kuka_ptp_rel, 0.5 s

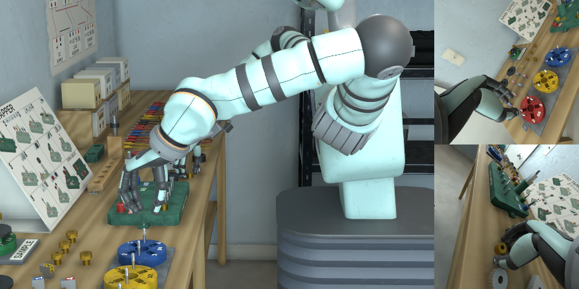R joints 72 97 -101 103 151 -30 -63, 423 -401 15, 0 0 -100, 64 77 0, 32, tips 13 17 104, 20 62 106, 5 62 105. L joints 38 129 -47 114 148 -40 -17, 397 451 217, 0 0 -100, -94 34 0, 19, tips 13 -23 105, 20 -55 105, 5 -55 105. Torso joints 255. Base. Camera 197 1555 617, 7 -96 -26, -100 -7 -1

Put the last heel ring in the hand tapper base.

R: PTP_REL {A1 -0.21, A2 -0.13, A3 0.03, A4 -0.02, A5 0.02, A6 0.22, A7 -0.20}
R: GRIP(32.0)
